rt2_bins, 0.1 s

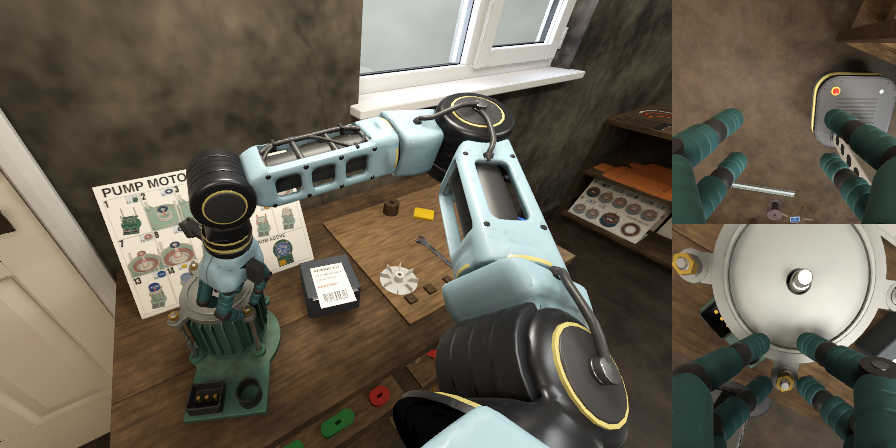R 422 -189 192, 17 2 -99, 18 -98 1, 18, tips 18 -17 131, 19 17 131, -19 17 131, -19 -17 132. L 303 400 241, 0 0 -100, 0 -100 0, 56, tips 19 36 131, 19 -36 131, -19 -37 131, -19 36 131. Base. Head -49 37. Camera 109 -65 575, 52 -60 -61, -76 -65 0

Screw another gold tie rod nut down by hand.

0 126 130 128 129 128 172 214 128 128 128 128 128 128 128 128 128 128 128 128 128 128 128 128 128 128 127 128 128 128 128 128 128 128 128 128 128 128 128 128 128 128 128 128
